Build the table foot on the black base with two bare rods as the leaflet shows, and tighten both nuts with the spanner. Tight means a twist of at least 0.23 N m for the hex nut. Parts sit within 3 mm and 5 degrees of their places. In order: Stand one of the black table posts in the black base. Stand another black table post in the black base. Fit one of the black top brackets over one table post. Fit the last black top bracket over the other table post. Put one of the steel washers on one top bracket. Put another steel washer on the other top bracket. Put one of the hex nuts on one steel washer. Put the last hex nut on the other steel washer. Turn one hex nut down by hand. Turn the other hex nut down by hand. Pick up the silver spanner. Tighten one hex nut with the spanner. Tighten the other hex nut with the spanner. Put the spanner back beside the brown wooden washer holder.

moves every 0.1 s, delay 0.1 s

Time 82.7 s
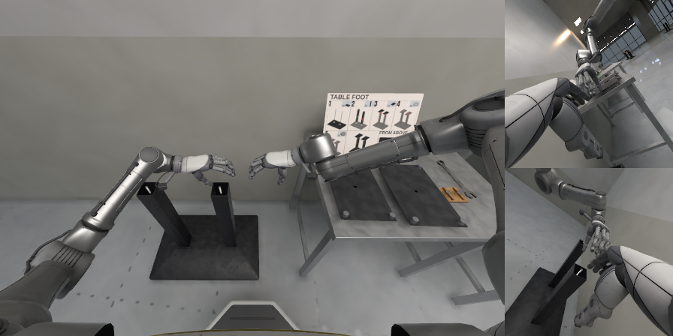C548 R511633360476597504405476518094t510496634i525606636m507606635r489607631e609543319 L468634361557582508419557489094t510504633i525394636m507394635r488393632e383615277 E500548

B504442500
B504437500
L501499499 B504433500
L501499499 B504431499
B505432499
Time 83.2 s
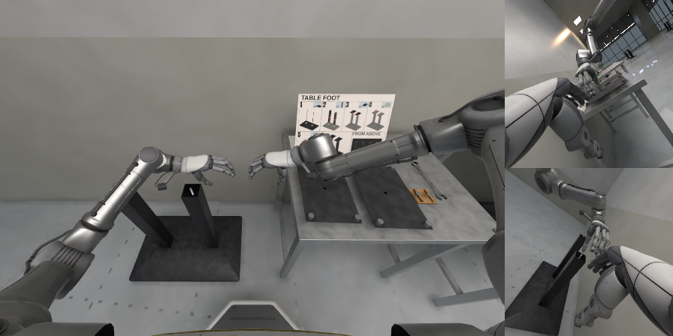C548 R510633360476597504405476518094t510496634i525606636m507606635r489607631e607543319 L467634361557582508419557489094t510504633i525394636m507394635r488393632e382615277 E500548

B505433500
B504436500
B504440500
B504445500
B503452500
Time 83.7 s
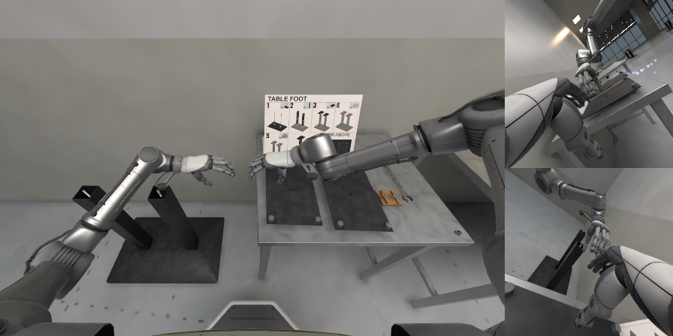C548 R510633360476597504405475518094t510496634i525606636m507606635r489607631e607543319 L467634361557582508419557489094t510504633i525394636m507394635r488393632e382615277 E500548

B502460500
B502469500
B502478500
B501488499
hold
